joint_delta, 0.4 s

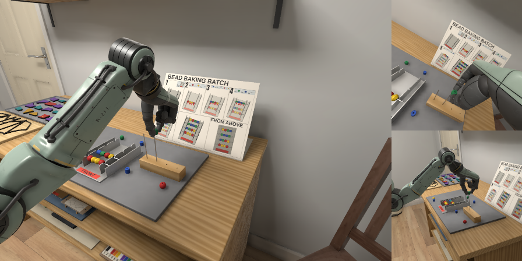R joints 25 14 115 17 -94 -6, 593 -143 927, 3 16 -99, 99 -17 0, 2, tips 20 42 148, 21 73 150, 8 53 82, -13 50 72. Torso joints 636. Base. Camera 90 -430 1208, 85 27 -45, 30 -95 1

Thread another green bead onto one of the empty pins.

R494491494497517500498t501504499i500496499m500500500r500500500 B500500500
